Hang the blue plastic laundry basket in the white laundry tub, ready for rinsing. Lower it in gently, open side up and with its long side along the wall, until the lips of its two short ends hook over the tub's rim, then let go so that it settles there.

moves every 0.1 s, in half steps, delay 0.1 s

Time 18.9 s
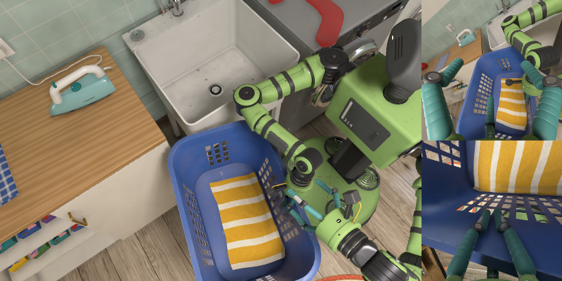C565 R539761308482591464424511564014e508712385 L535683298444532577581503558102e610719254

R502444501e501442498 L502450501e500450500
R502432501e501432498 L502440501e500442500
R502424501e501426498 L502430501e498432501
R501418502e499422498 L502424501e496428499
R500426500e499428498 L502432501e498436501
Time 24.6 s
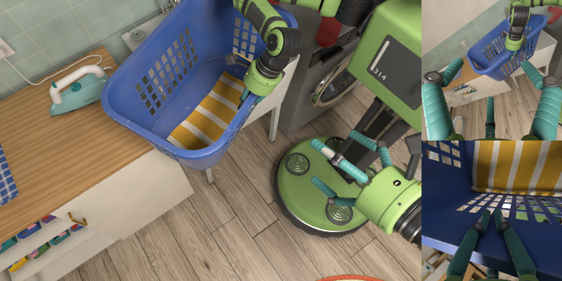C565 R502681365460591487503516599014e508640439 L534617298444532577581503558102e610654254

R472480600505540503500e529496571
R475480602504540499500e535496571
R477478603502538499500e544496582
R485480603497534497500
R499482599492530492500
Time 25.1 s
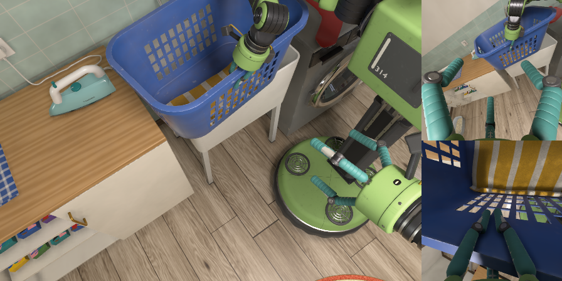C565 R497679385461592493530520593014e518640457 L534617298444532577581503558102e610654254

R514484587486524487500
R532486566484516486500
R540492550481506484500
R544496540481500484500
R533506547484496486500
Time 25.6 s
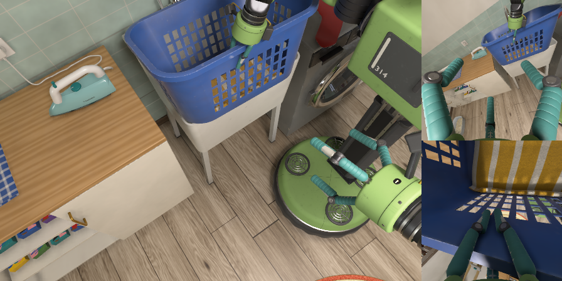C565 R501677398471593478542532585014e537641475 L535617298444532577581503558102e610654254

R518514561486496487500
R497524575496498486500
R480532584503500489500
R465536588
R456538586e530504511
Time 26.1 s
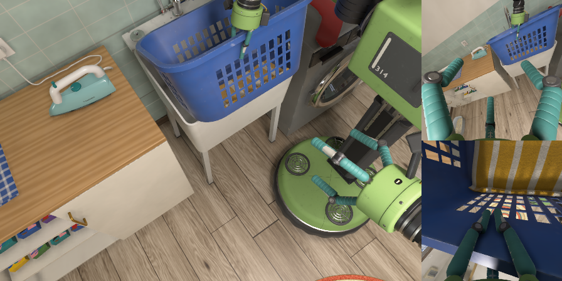C565 R501683412482593468543537582014e554643484 L535617298444532577581503558102e610654254

R451538583e523504510
R451542581511502503500e514504505
R452548579514502505500e505500503
R453556574518502508500e499498502
R463566563523502510500e491496498
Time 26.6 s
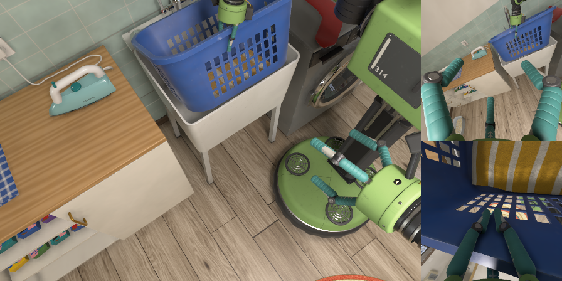C565 R491693428481593469543536583014e559644486 L535617298444532577581503558102e610654254

R473576546529502515500e489494499
R486582526531502517500e484494496
R500580508533500516500e476496494
R507576496531500515500
R510574489531498515500
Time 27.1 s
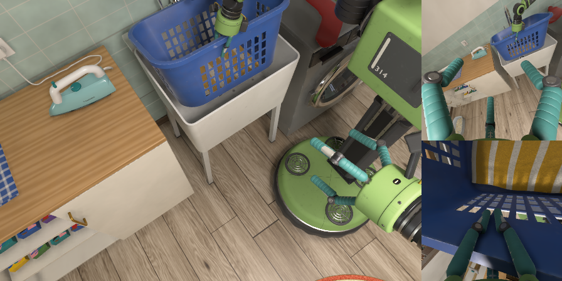C565 R487710434471594485542527587014e558643485 L535617298444532577581503558102e610654254

R508572490528498513500
R508572492526498512500
R507564494525498510500
R507552496521500509500
R506534498518498506500
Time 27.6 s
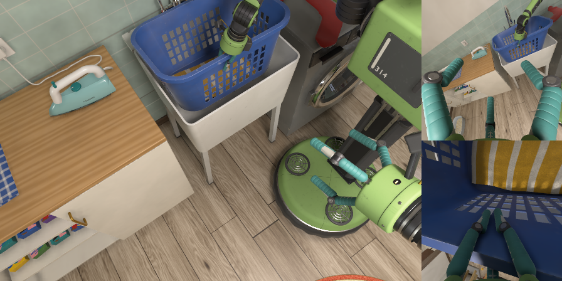C565 R488725432464593495540520589014e551643483 L534617298444532577581503558102e610654254

hold
R502502501513498503500
hold
hold
hold
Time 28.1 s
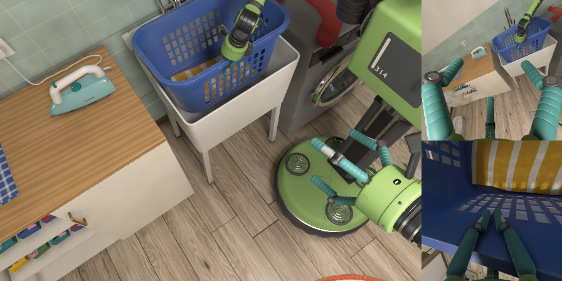C565 R488728432463593497539519590014e549643482 L534617298444532577581503558102e610654254

R504492501511500501500
R502492501
hold
hold
R502494501511498503500
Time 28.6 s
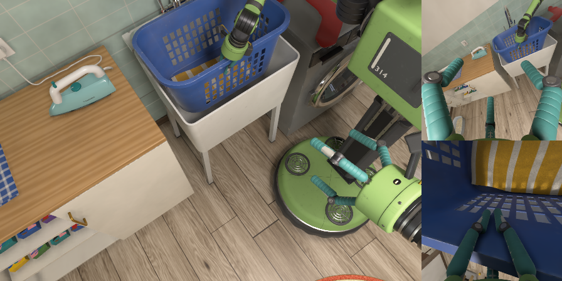C565 R488728432464593497540518590014e548643482 L534617298444532577581503558102e610654254

R502496501
R503504503
R503516505
R504534507511500501500
R506550507
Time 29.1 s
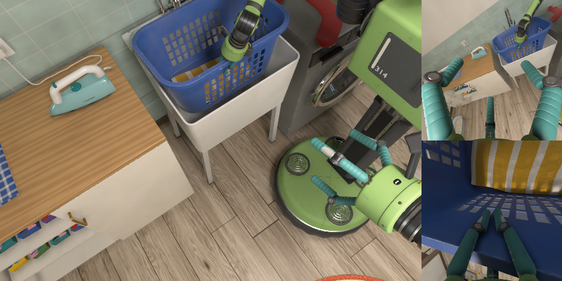C565 R488731432463593497539518590014e548643481 L535617298444532577581503558102e610654254

R506560507
R505560505
R503554505
R503546503513498501500
R503536503
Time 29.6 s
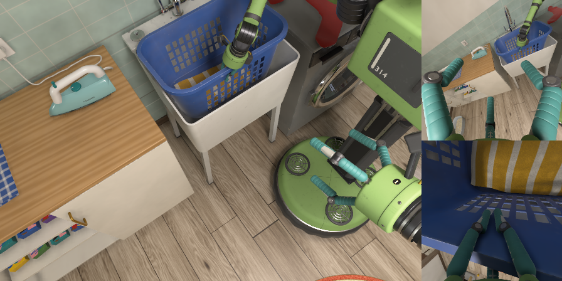C565 R489743433464593497539518590014e541645478 L534617298444532577581503558102e610654254

R505530503
R502522501
R505520503
R502518501
R502518501
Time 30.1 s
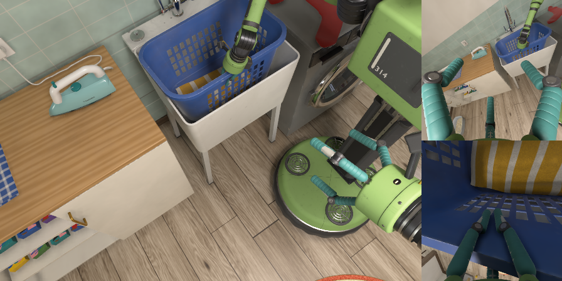C565 R489750433465594498538516591014e537647475 L534617298444532577581503558102e610654254

R502516501
R505516505
hold
hold
hold
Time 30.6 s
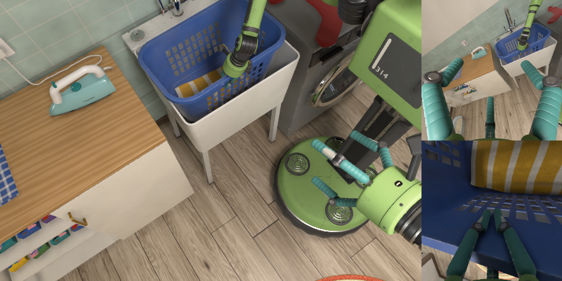C565 R488752432463593500537515592014e534648474 L535617298444532577581503558102e610654254

hold
R501494502507500504500
hold
hold
R501494502507500504500
R502494499510500506500
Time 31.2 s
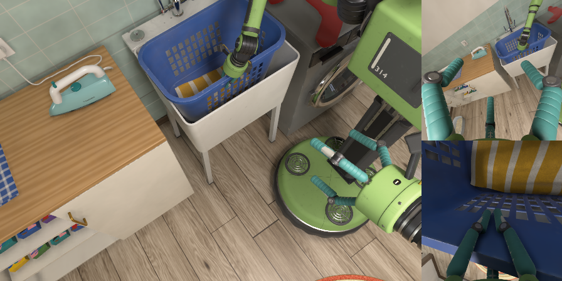C565 R488752432463593500537515592014e534648474 L535617298444532577581503558102e610654254

hold
hold
hold
hold
R501498502501500498540
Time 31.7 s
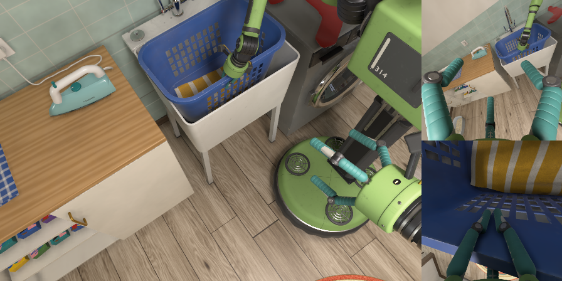C565 R488752432462593499537516592014e534648474 L534617298444532577581503558102e610654254

R501498502501500498540
R504500501501500498540
R502502499502500499532
hold
hold
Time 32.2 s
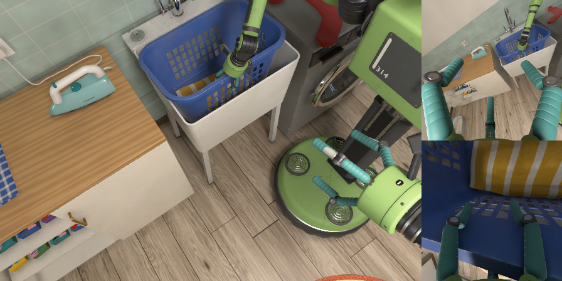C565 R488752433463593500537515592072e534648474 L535617298444532577581503558102e610654254

R502500499
R509494502495502495500
R514484505
R520462505
R523440502500500500500
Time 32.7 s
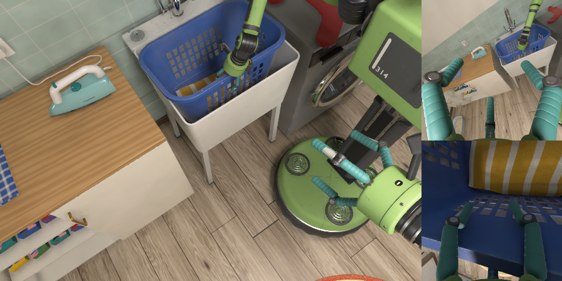C565 R490750433465594498538516591072e537647475 L535617298444532577581503558102e610654254

R531416500
R534398497503498503500
R532386496503498503500
R527380493503498503500
R511380487e557484522
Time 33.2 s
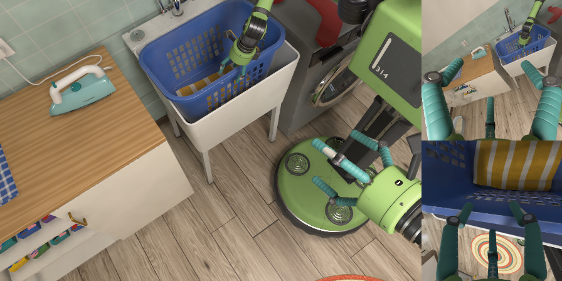C565 R496733433463593499537516591072e547642481 L535617298444532577581503558102e610654254

R499384482
R488400478
R487420481
R488450487
R492474494
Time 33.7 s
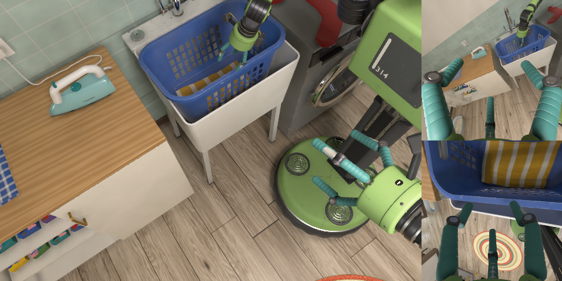C565 R495711429463593500537515592072e555640484 L535617298444532577581503558102e610654254

hold
hold
hold
hold
hold
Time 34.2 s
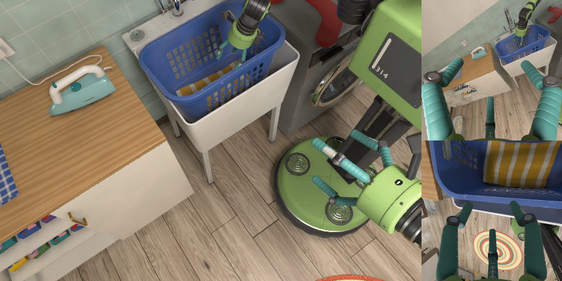C565 R495710429463593500537515592072e555640484 L535617298444532577581503558102e610654254

hold
hold
hold
hold
hold
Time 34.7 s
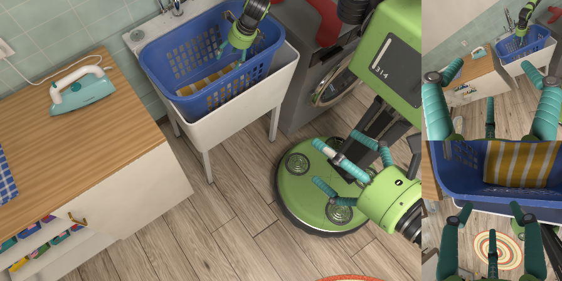C565 R495710429463593500537515592072e555640484 L535617298444532577581503558102e610654254

done
